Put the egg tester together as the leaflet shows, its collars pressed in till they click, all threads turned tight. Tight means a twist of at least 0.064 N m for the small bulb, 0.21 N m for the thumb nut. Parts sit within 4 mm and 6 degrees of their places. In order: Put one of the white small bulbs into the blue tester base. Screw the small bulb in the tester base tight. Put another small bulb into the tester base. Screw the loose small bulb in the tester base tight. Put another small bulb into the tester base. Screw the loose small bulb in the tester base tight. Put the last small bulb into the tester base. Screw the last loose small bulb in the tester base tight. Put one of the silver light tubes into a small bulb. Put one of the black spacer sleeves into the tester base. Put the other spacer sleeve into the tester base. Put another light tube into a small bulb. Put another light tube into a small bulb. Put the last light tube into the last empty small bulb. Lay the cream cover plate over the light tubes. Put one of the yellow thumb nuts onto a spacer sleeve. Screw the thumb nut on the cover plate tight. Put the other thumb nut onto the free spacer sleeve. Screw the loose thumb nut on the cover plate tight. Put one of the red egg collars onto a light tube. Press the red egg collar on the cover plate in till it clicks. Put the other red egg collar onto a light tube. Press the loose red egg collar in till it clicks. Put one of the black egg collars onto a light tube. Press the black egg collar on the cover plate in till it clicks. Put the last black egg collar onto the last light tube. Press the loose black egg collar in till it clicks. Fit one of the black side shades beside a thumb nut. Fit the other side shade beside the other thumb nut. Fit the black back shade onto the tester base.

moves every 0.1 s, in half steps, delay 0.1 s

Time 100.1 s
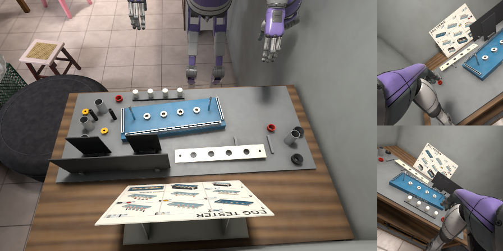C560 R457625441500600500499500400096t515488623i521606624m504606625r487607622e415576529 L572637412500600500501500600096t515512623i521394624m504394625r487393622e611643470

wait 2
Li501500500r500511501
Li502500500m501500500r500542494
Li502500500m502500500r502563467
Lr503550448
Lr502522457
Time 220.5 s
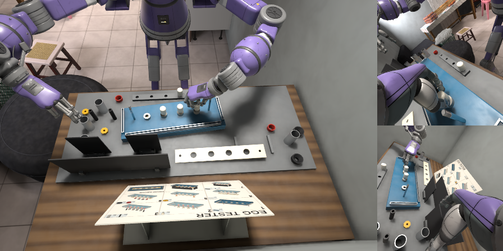C560 R400641342500600500588500452096t515488623i523606624m506606625r490540566e366612420 L510674372500600499599500486020t521471625i523436625m505436625r489457556e575619425

Lt496508500i500493501m501494500r500502505
Lt496505500i500496501m501495500r500501505
Lt496502499m501497500r500501505
Lt497500500r500501505
Lt498500500
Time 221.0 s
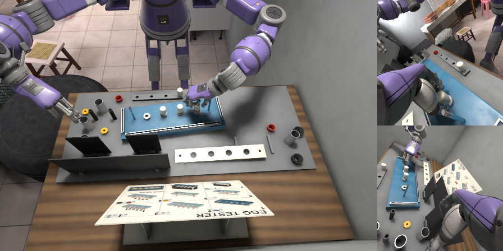C560 R400641342500600500588500452096t515488623i523606624m506606625r490540566e366612420 L510674372500600500599500486033t517478624i523429626m506429625r490459562e575619425

Lr500501503
hold
hold
R500478500 L500478500
R506460504t500503501i500494501m500497500 L500452500i500499500
R530474519500496500500t500508501i500489501m500492500 L506430498e501468497
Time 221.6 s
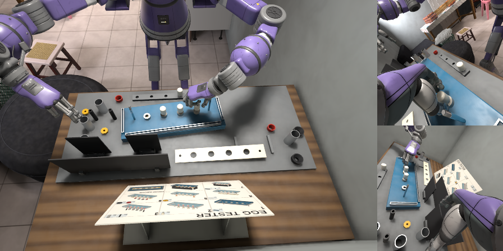C560 R400640342500600500588500452096t515488623i523606624m506606625r490540566e367612420 L510674372500600500599500486034t515478625i523429626m506429625r490460566e575619425

R555500533500494500500t500512501i500486501m500488500 L516422496e505462502
R573522546500494500500t500511500i501488500m500488500 L536430489502488499500e513466512
R582534553500492500500t500511500i501489500m500488500 L559446482502476499500
R589538554500492500500t500512500i500489500m500488500 L582460474500470500500
R589538554502492499500t500514500i500489500m500488500e496514506 L596472471500466500500
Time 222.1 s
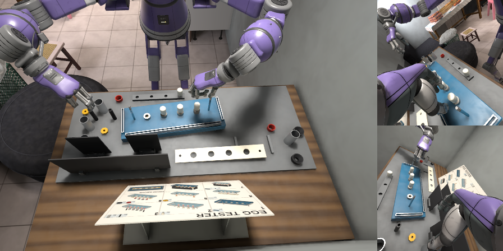C560 R415640351499600499590500456071t515503624i524587626m506591625r490540566e364613423 L517654370500600500600500494034t515478625i523428626m506429625r490460566e578611428

R585536551501492497500t500512500i500489500m500488500e500508500 L600478469500466500500
R588538553501490497500t500510500i500495500m500490500e503510497 L601476467500466500500
R589538554499490498500t500502500i500496500m500495500 L599476467500466500500
R586536553500492500500t500502500m500497500 L597476468500466500500
R586536553502492499500t500502500i500497500 L596478471499466498500e506484511
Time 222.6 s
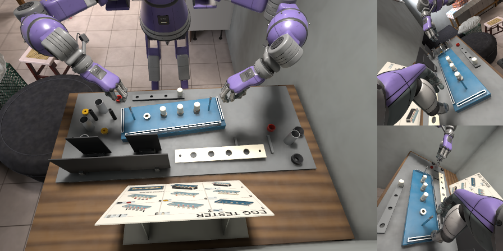C560 R436649364500600500593500463040t515519624i524574626m506574625r490540566e364617423 L541648362499600500597501522034t515478625i523428626m506429625r490460566e583609435

R588538553502492499500t501513498i499493499m500493498r500500498 L594480471499466498500
R585536551499492498500t500502500i500499500m500499500r500501500 L580482474499472498500
R587540555499492498500i500502500m500501500r500500501 L570486476500476500500
R585534551499492498500r500500501 L557486481499480498500
R586538553500490500500i500502500 L546488485499484498500
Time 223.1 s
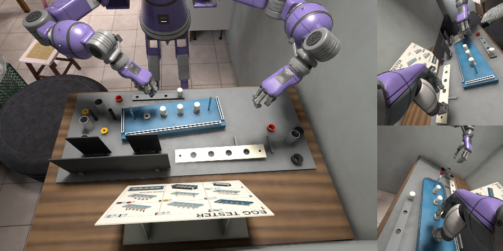C560 R459659378500600500595500470030t516525624i523569625m506570625r490540565e372621416 L565643355499600500587501550034t515478625i523428626m506429625r490460566e583606435

R584534552500492500500 L524492491499492498500
R581534551500492500500e555518464
R572530544499494498500 L500500500e501496504
R563528538499494498500
R550524530
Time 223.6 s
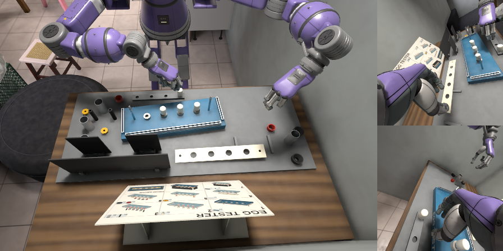C560 R483669393500600500597500477035t515522624i524572625m506572625r490540566e386627407 L573641352500600500582500558034t515478625i523428626m506429625r490460566e582605434

R534522522500496500500
R517512511
hold
hold
hold
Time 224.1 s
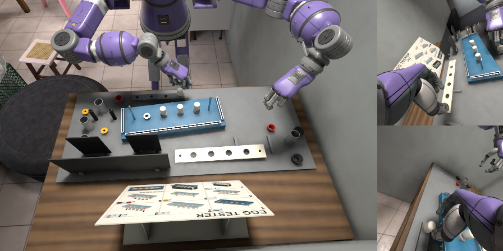C560 R491673398500600500598500480035t515522624i524572625m506572625r490540566e393631404 L573641352500600500582500557034t515478625i523428626m506429625r490460566e582605434

R501518502
R501536504
R501542504
R501536502
R500528500
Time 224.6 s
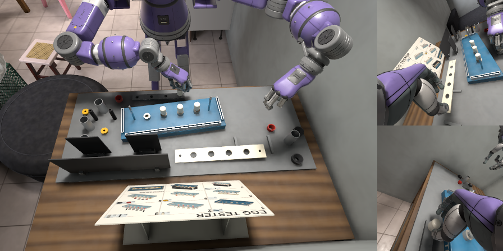C560 R492679398500600500598500480035t515522624i524572625m506572625r490540566e393634406 L573641352500600500582500557034t515478625i523428626m506429625r490460566e582605434

R500518500
R500510500
hold
hold
Rt500503500i500497500m500498500
Rt500506500i500495500m500496500
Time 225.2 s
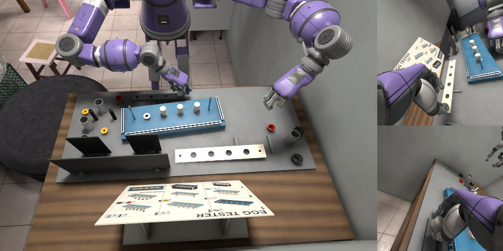C560 R492683398500600500598500480035t515522624i524572625m506572625r490540566e393637406 L573641352500600500582500557034t515478625i523428626m506429625r490460566e582605434

Ri500495500m500496500
Rt500505500i500495500m500496500
Rt500504500i500495500m500496500
Rt500504500i500495500m500496500
Rt500504500i500494500m500496500
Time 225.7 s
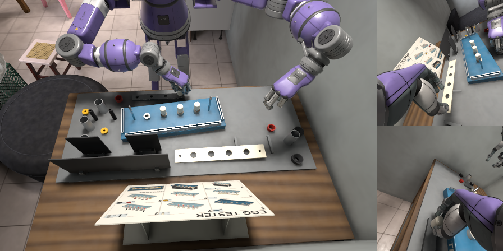C560 R492683398500600500598500480021t515529625i524564626m506566625r490540566e393637406 L573641352500600500582500557034t515478625i523428626m506429625r490460566e582605434

Rt500499500i500500499m500496500
Rt500503499i500498499m501500500
Rt501508498i499496499m500499499r500500498
Ri499497499m500500499r500500497
Rt501506499r500500497
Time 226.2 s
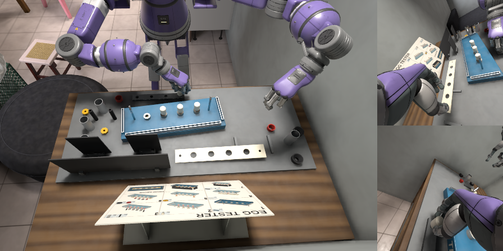C560 R492683398500600500598500480019t515530624i524563626m506564625r490540565e393637406 L573641352500600500582500557034t515478625i523428626m506429625r490460566e582605434

Ri500497499m500498499r500500497
Rt500504499r500501498
Rr500501498
hold
R500494500
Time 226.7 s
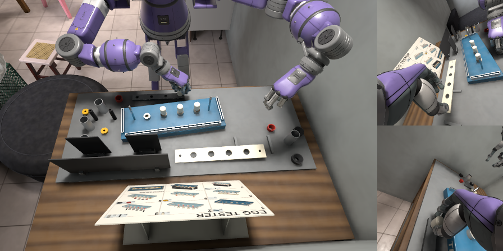C560 R492683398500600500598500480019t515530625i524563625m506564625r490541561e393637406 L573641352500600500582500557034t515478625i523428626m506429625r490460566e582605434

R500486500t501506499
R500478500r500500499
R500472500
R499460498
R495450493
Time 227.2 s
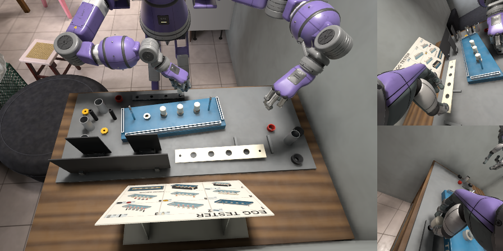C560 R491678398500600500598500480019t515530625i524563625m506564625r490541560e393635406 L573641352500600500582500557034t515478625i523428626m506429625r490460566e582605434

R476450475502506499500t502506498i499496499e480462499
R455460453502510499500
R437470434500514500500
R427478425500516500500
R424482422501518502500
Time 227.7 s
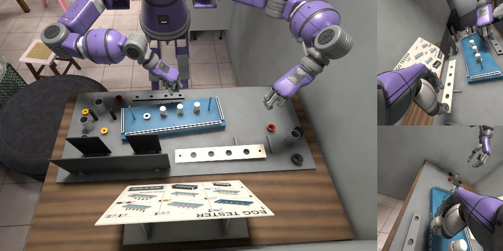C560 R483668389500600500596499474019t516530624i524563625m506564625r490541560e386627407 L573641352500600500582500557034t515478625i523428626m506429625r490460566e582605434

R426482421501518502500
R429482424500516500500
R434486431500514500500
R448496447500512500500
R461508459500510500500
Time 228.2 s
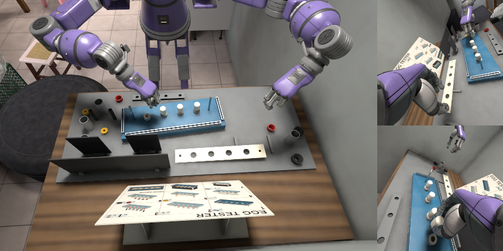C560 R462663368500600501591500458019t516530624i524563625m506564625r490541560e376624413 L573641352500600500582500557034t515478625i523428626m506429625r490460566e582605434

R479524478e495500504
R493532494e497506503
R500522500
hold
hold
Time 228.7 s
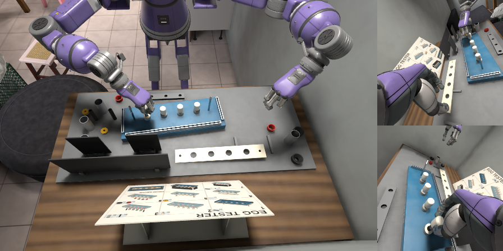C560 R458668364500600501590500456019t516530624i524563625m506564625r490541560e375625414 L573641352500600500582500557034t515478625i523428626m506429625r490460566e582605434

hold
R498506501
R499512503
R499512503
R500510500
R500506500
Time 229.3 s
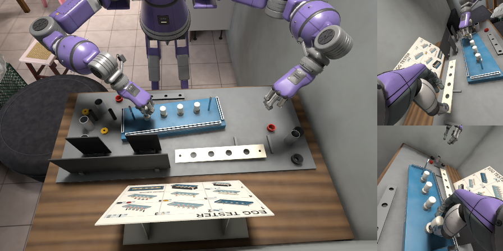C560 R458670364500600500590500456019t516530624i524563625m506564625r490541560e374626415 L573641352500600500582500557034t515478625i523428626m506429625r490460566e582605434

R500506500
R500506500
hold
R500502500
hold
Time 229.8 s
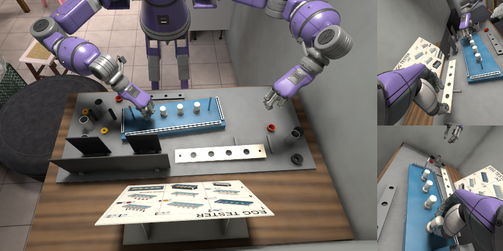C560 R458672364500600500590500456019t516530624i524563625m506564625r490541560e374626415 L573641352500600500582500557034t515478625i523428626m506429625r490460566e582605434

hold
R500504500t500510498i499494499m500496499r500501498
R502506499499506503500t500512497m500495498
R500506500499536503500i499494498r500501498
R500506500501568502500t501512497r500501498
R500506500500584500500
R500506500498588501500
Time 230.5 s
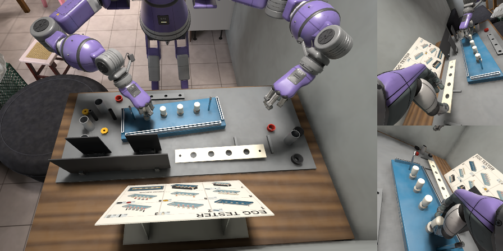C560 R458672364499600500571501429017t514530624i524562625m507564624r490543557e374626415 L573640352500600500582500557034t515478625i523428626m506429625r490460566e582605434

R500506500498588501500
R499504498500588500500e545516472
R499504498500588500500
R500504500498584501500t502509498i499496499m500496499
R498504501498566501500t501503500i500499500m500499500
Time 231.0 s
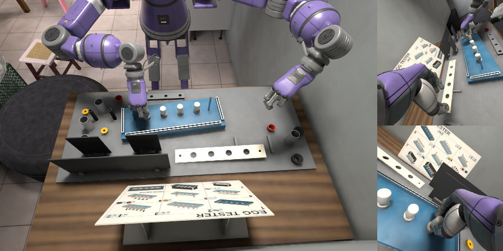C560 R458672364500600500499500400017t514530624i524562625m507564624r490543556e383631409 L573640352500600500582500557034t515478625i523428626m506429625r490460566e582605434

R498504501501544502500t500499500i500501500m500501500e538502482
R498504501501522502500t500499500i500501500m500501500
Rt500498500i500502500m500502500
Rt500498500i500502500m500502500
Rt500496500i500503500m500504500
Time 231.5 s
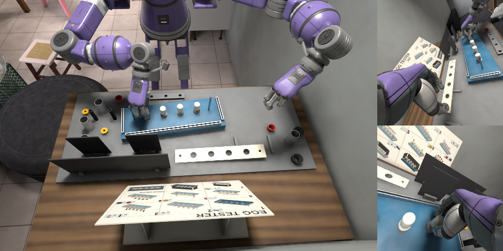C560 R458673364500600500472500404022t515528625i525565625m507566625r490543556e392632406 L573641352500600500582500557034t515478625i523428626m506429625r490460566e582605434

Rt500497500m500501500
Ri500503500r500499502
R502500499500488500500t500499500m499500500r500499505
R501500497500448500500i499502500r500498506
R499500498500410500500m500501501r500498506 L500500500
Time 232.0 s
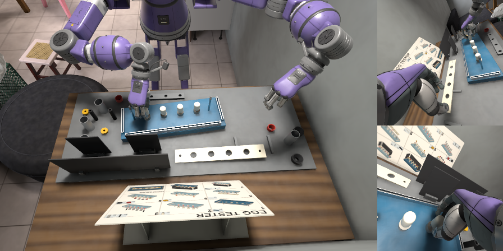C560 R459673364500600500480500402028t514525625i525569625m506568625r490542560e391632406 L573641352500600500582500557034t515478625i523428626m506429625r490460566e582605434

R496500501502396499500r500499504
R499500503502396499500m500501500r500500503e437476536
R500498500499396498500r500500502
R499498498499402498500e471470515
R499498498501404497500
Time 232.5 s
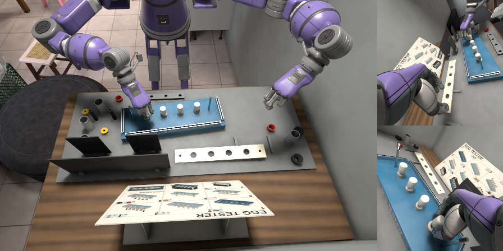C560 R458673364498600500560501420029t514525625i524569625m506569625r490540566e375627414 L573640352500600500582500557034t515478625i523428626m506429625r490460566e582605434

R499498498501404497500
R499498498501402497500
R502498499501400497500
R502500499502398499500
R502500499500394500500
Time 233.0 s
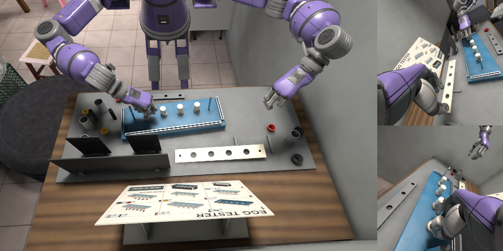C560 R458673364499600500600501496030t514525625i524569625m506569625r490540566e379626411 L573641352500600500582500557034t515478625i523428626m506429625r490460566e582605434

R502500499500392500500e591492453
R501500502501394502500t501501500i500499500e600476452
R500498500501410502500t501506500i500495500m500496500
R501496497501440502500i500495500
R499496498501468502500t500505500i500495500m500496500
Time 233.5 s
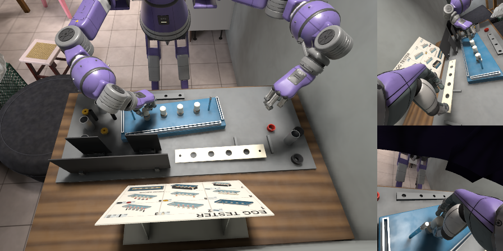C560 R458673364501600500563500578027t515526625i524568626m506569625r490540566e402624400 L573641352500600500582500557034t515478625i523428626m506429625r490460566e582605434

Rt499500500i500494500m500496501
R500498500499498503500i500495500m500496500
Ri500499500m500495500
Rm500494499
R499502498500528500500t500505499i500496499m500499499
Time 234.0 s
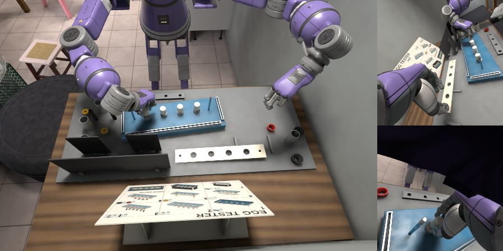C560 R458672364500600500551500586020t515527625i524563626m506562626r490540566e406623399 L573640352500600500582500557034t515478625i523428626m506429625r490460566e582605434

R499502498498570501500t501509498i499494499m500498499r500500499e427506523
R497502499498598501500t501513497i499492498m500497498r500500497
R497500499500608500500t502513497i498491498m500495498
R497500499499610498500i498491497r500500497e406500546
R498500501499610498500r500500497
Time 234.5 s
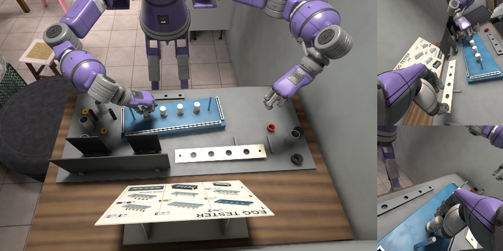C560 R458672363498600500595502531017t514530625i524562626m506562625r490540563e390625405 L573641352500600500582500557034t515478625i523428626m506429625r490460566e582605434

R498500501499604496500
R498500501499596496500r500500497
R500500500499590498500
R500500500499588498500r500501497
R501500502499592498500
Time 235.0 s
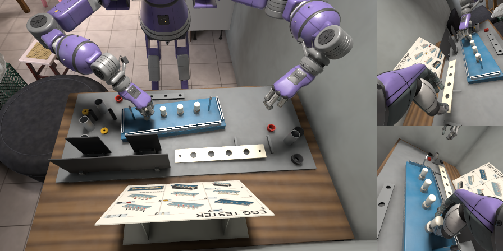C560 R458672364499600500588501452017t514529625i524562626m506561625r490540559e374622414 L573641352500600500582500557034t515478625i523428626m506429625r490460566e582605434

R501500502497598499500
R500500500498602501500t503512497r500501498
R502500499500606500500
R502498499500604500500t503510497i499492497r500501499e574516457
R503498501498582501500t501504499i500497499m500498499r500500501
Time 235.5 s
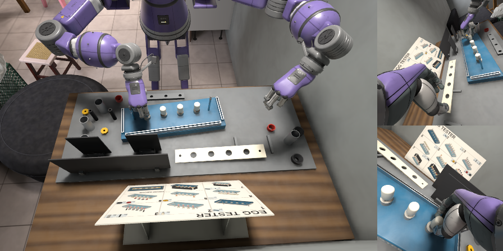C560 R458673364500600501506501400017t514529625i524562626m506561625r490542556e381626410 L573640352500600500582500557034t515478625i523428626m506429625r490460566e582605434

R503498501499550503500t500501500i500501500m500501500r500499501
R503498501499492503500t500499500i500502500m500502500
R502500499501432502500t501499500i499502500m500502500e447484524
R498500501503400501500t501498500i500503500m500502500
R498500501502394499500t500496500i500505500m500504500r500500501
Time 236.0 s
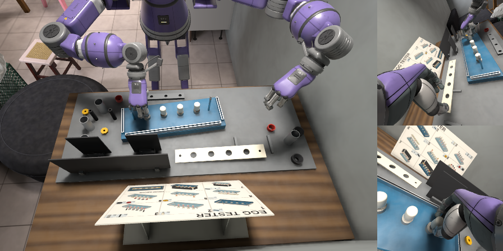C560 R458672364499600500499500400021t514527625i524563626m506564625r490541557e385626407 L573641352500600500582500557034t515478625i523428626m506429625r490460566e582605434

R500500500499396498500i500506500m500505500r500499504e447480535
R500500500499402498500t500498500r500499506
R500498500501406497500r500499506e486474507
R499500498501410497500t501501500r500500505
R499498496499410498500i500499500
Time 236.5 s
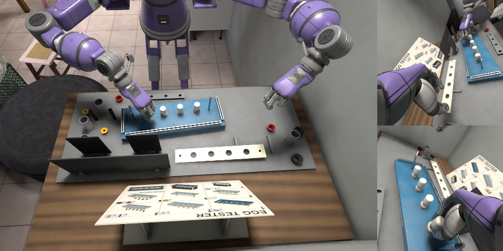C560 R458673364499600500578501438031t514524625i524570626m506569625r490540563e374621414 L573640352500600500582500557034t515478625i523428626m506429625r490460566e582605434

R500500500502408499500
R502500499502404499500
R502500499502400499500
R500500500500396500500
R502498499500394500500e594494454
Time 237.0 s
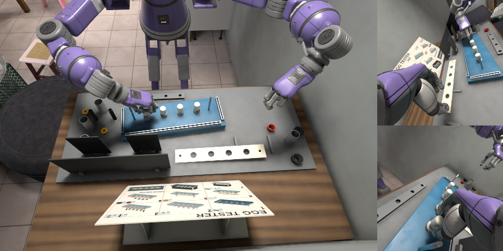C560 R458672364500600500596500529029t515524625i524569626m506569625r490540566e384624408 L573641352500600500582500557034t515478625i523428626m506429625r490460566e582605434

R503500501501394502500t500503500i500497500m500498500e603480455
R501500502501416502500t500507500i500494500m500495500
R500500500501448502500i500494500m500495500
R497502499499474503500t500501500i500493500m500495500
R500502500499490503500t500500499i500493500m500495500
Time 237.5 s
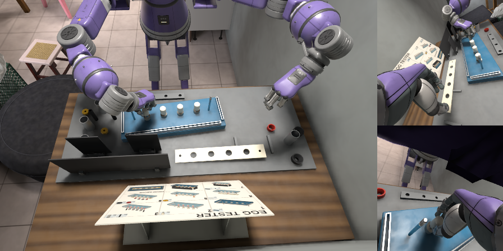C560 R458672364501600500553499585020t515528625i524564626m506564625r490540566e405622399 L573641352500600500582500557034t515478625i523428626m506429625r490460566e582605434

Ri499498499m500495500
Rt500508498i499497498m500499499
R497500499501504502500t500513497i499495498m500499498r500500498
R499500498500536500500r500500497e463498510
R499500498498578501500m500497499
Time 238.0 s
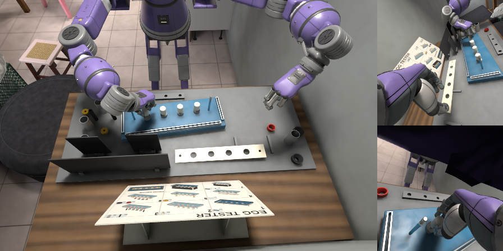C560 R458673364499600500554500584018t515529624i524562626m506563625r490540564e406622398 L573641352500600500582500557034t515478625i523428626m506429625r490460566e582605434

R498500501498600501500t501510498r500500497
R500500500499604498500t502510498i498493498m500496499r500500497e403502543
R500500500499608498500t503511498i498492498m500495498
R500500500499608498500t503513497m500495498r500501497
R500500500499600498500e439478538
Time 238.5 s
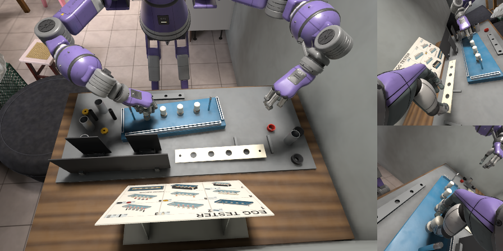C560 R458673364498600500600502507017t515530625i524562626m506562625r490540560e383622407 L573641352500600500582500557034t515478625i523428626m506429625r490460566e582605434

R500500500499588498500i498492497r500501497
R500500500499584498500
R501500502499588498500e486518514
R500500500499590498500r500501499
R500500500500598500500
